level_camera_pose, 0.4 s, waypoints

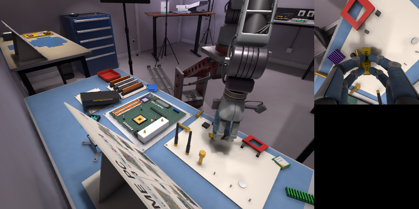R 217 392 370, 0 100 -1, -21 -1 -98, 6, tips 18 -10 146, 18 12 146, -18 13 146, -18 -13 146. Base. Camera 439, 0 59 81, 100 1 0
R554598342500600499479499402006t500500500i500500500m500500500r500500500 B500500500

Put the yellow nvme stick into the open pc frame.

R531598371500600499454500411000t500508497i500486494m500488495r500514494
